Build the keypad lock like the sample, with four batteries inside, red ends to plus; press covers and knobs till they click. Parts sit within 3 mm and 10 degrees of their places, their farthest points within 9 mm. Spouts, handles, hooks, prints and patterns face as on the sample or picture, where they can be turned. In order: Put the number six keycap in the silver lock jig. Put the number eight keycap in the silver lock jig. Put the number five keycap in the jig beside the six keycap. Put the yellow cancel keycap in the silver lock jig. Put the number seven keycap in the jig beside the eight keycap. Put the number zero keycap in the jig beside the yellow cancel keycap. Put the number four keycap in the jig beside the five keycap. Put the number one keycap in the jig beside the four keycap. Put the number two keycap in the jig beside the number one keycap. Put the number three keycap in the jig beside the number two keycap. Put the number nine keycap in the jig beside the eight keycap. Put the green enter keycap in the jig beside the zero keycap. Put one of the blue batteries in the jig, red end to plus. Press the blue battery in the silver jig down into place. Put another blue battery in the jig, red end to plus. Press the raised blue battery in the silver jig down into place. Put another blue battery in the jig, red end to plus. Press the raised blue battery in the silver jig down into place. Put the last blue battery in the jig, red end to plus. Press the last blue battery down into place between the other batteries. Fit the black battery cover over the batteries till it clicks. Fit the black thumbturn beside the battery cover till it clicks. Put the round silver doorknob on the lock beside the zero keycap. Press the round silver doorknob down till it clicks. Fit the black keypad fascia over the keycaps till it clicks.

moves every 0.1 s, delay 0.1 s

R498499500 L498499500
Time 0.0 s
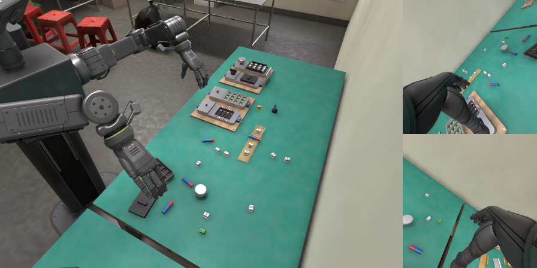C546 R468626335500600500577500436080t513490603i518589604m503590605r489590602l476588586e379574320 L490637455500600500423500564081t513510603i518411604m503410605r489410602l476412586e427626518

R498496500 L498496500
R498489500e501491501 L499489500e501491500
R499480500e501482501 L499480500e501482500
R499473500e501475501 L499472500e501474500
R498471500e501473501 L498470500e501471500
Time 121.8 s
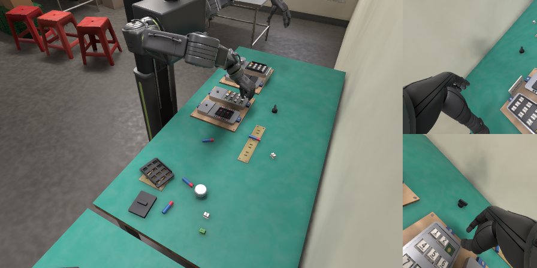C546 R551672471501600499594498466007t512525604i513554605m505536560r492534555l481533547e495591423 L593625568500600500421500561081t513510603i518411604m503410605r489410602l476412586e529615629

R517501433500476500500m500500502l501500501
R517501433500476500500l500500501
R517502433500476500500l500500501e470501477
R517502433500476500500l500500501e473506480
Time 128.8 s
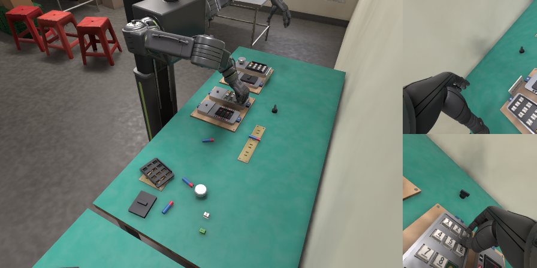C546 R545680479502600499585498447003t512528604i513550605m505538553r491536547l482535543e503595432 L593625568500600500421500561081t513510603i518411604m503410605r489410602l476412586e528615629

R498499500t500498500
R498497500
R499495500i499502500m500499502r500499502l500499502
R499486500m500500504r500499503l500499503
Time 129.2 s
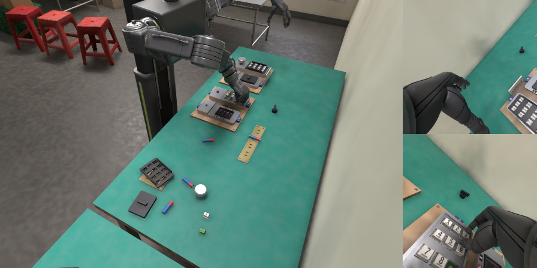C546 R545680479502600499585497447006t512526604i513551605m505538553r491536547l482535543e503595432 L593625568500600500421500561081t513510603i518411604m503410605r489410602l476412586e528615629

R498478497500501500500t500499500m500498505r501497504e497476501
R493476482500505500500i500501500m500500506r500499505l501498503e491467496
R488479463500509500500e481467483
R483486447501515500500m500501503r500501503l501499502e473478472
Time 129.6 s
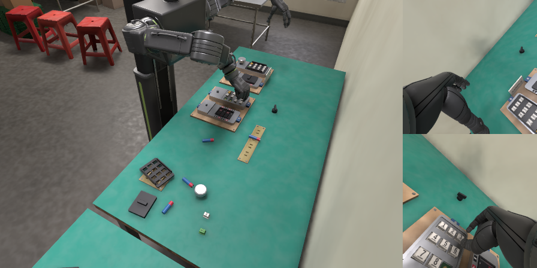C546 R544674477502600498584497445007t512525604i513554605m505536560r492533553l482532547e500587430 L594625568500600500421500561081t513510603i518411604m503410605r489410602l476412586e528614629

R480493437501518501500m500500502r500500502e467487465
R478498433500521501500l500500501e469486471
R478501432500522501500e470484476
R478501432500523500500l500501501e469486477
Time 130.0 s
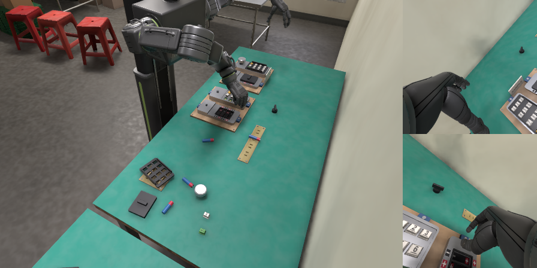C546 R539672460501600499574499432007t512525604i513554605m505536562r492534555l482532549e493584422 L593625568500600500421500561081t513510603i518411604m503410605r489410602l476412586e528614629

R478501432500523500500e467491476
R478501432500523500500e463498473
R478501431499522500500e461505472
R477501431499522501500e460506474
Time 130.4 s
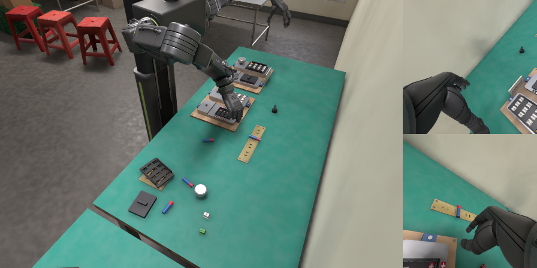C546 R532672436501600500552499415007t512525604i513554605m505536562r491534555l482533550e479580412 L593625568500600500421500561081t513510603i518411604m503410605r489410602l476412586e528614629

R477502431500522501500e462505478
R477502432500523500500e463504481
R478501431500523500500e467503485
R478501431500523500500e469504487
